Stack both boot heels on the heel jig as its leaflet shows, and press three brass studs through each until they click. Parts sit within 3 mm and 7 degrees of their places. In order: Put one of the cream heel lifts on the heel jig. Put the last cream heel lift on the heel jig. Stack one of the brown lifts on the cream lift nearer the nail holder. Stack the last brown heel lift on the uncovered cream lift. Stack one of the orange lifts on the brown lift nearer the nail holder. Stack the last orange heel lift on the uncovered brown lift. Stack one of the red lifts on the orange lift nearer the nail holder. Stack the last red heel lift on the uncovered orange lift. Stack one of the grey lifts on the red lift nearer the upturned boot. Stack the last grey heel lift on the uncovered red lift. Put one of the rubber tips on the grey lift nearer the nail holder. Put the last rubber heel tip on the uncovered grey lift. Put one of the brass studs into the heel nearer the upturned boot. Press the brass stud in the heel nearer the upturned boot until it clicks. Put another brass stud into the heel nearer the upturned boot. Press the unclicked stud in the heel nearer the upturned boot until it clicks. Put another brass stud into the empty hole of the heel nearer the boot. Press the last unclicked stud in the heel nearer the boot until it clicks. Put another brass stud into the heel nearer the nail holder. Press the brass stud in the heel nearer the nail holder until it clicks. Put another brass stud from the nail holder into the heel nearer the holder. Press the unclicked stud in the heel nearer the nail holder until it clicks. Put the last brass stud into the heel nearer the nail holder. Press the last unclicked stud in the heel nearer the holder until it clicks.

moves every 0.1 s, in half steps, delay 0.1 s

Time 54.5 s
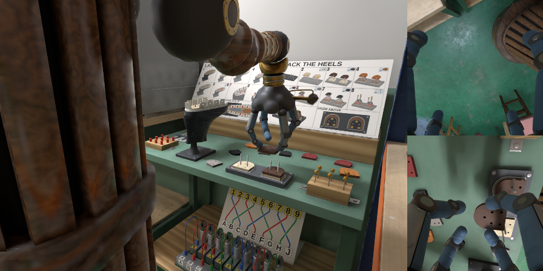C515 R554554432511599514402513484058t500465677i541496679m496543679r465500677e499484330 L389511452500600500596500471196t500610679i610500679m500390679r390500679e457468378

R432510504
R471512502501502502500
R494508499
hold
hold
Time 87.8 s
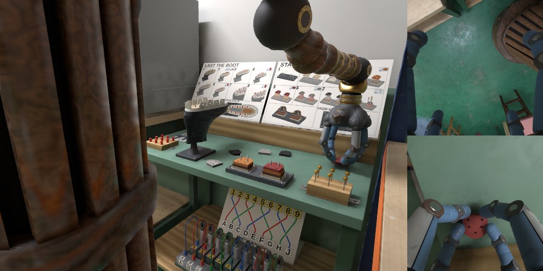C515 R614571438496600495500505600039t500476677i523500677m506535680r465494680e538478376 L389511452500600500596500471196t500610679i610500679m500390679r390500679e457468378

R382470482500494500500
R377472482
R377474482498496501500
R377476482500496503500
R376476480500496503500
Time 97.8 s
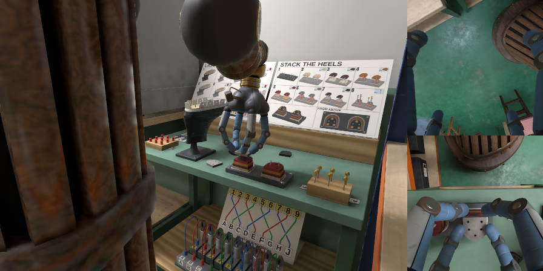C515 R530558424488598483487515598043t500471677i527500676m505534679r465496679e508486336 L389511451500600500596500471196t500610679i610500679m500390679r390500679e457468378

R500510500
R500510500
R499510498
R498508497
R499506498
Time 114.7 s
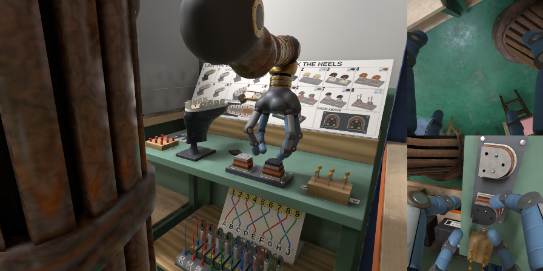C515 R550556414490598482595515527073t500454679i547500679m500546679r454500679e508485335 L389511451500600500596500471196t500610679i610500679m500390679r390500679e457468378

R474502601510446503500t500502500i498500500m500498500r502500500
R471510603510444503500t500503499i496500499m500496499r504500499
R472516600508446501500t500499500i501500500m500501500r499500500
R472524598512446499500
R470532595513446497500t500499501r498500501
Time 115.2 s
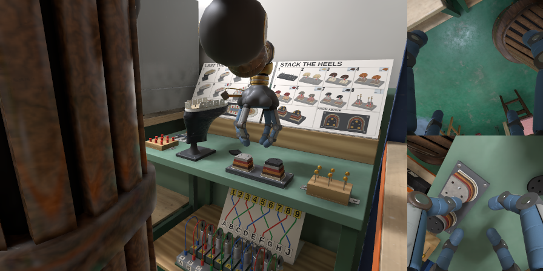C515 R544558442496599485569514571067t500456678i543500678m500543678r457500678e514485354 L389511452500600500596500471196t500610679i610500679m500390679r390500679e457468378

R469540587513450497500
R470544579510456497500
R480536549508472497500
R489522521506488498500
R497510502
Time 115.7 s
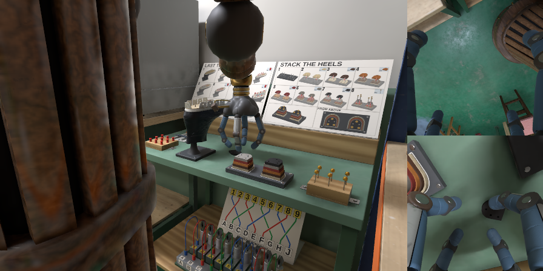C515 R537569465503600492533506594069t500455679i545500678m500545678r455500679e516483368 L389511452500600500596500471196t500610679i610500679m500390679r390500679e457468378

hold
hold
R499500498
hold
R499508498
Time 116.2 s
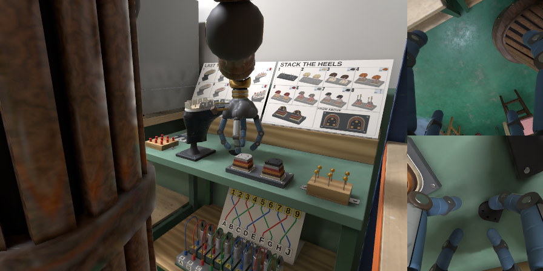C515 R536570465504600494532505595069t500455679i545500678m500545678r455500679e516483368 L389511451500600500596500471196t500610679i610500679m500390679r390500679e457468378

R500516497
R499520496
R500516497t500503500i498500501m500498501r503500500
R498508501t500509500i493500501m500493501r509500500
Rt500512500i489500500m500489500r512500500
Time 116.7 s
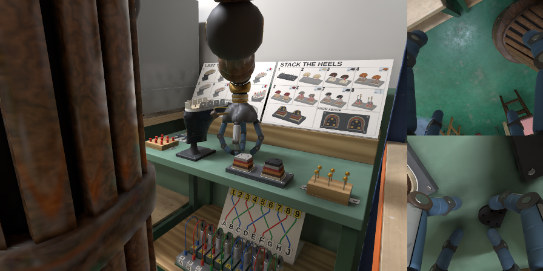C515 R536574465504600494532505595069t500456679i545500679m500544679r455500679e516483369 L389511452500600500596500471196t500610679i610500679m500390679r390500679e457468378

R497498502t500513500i487500500m500487500r513500500
R497498502t500513500i500501500m500486500r513500500
Rt500511500i502502499m501485499r513500500
Rt500506500m502490498r506500500
Rt500503500m502489498r506500500
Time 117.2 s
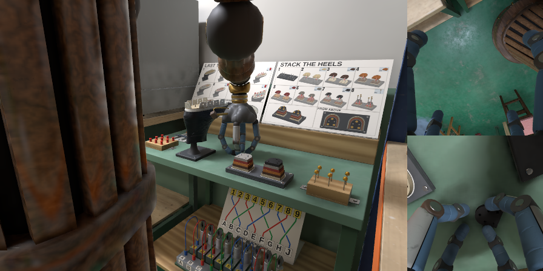C515 R536575466504600494532505595037t500475679i540498680m498532681r473500680e516483369 L388511452500600500596500471196t500610679i610500679m500390679r390500679e457468378

Rt500502499i492502498m502493497r504500498
Rt500504498i489502497m502491496r506500497
Rt500503498r504500497
Rt500503498i489503497m504492496r504500498
R499500498t500502499
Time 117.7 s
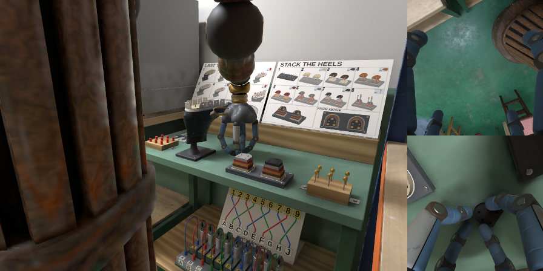C515 R536575466504600494532505595025t500481678i539497679m495526679r481500677e516483369 L388511452500600500596500471196t500610679i610500679m500390679r390500679e457468378

R500496497500498500500
R502482493500492500500
R505472486501478502500
R506466478502458503500i491503497
R506466472501442504500
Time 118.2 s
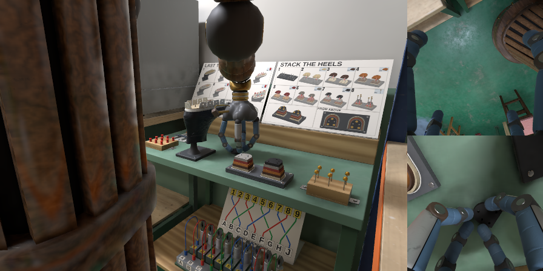C515 R537571465503600495524504597022t500482677i539497679m495524678r483500676e516483367 L389511452500600500596500471196t500610679i610500679m500390679r390500679e457468378

R507470469500434503500
R505476471501432502500
R502478470501432502500
R501478472501432502500
R499478473501432502500
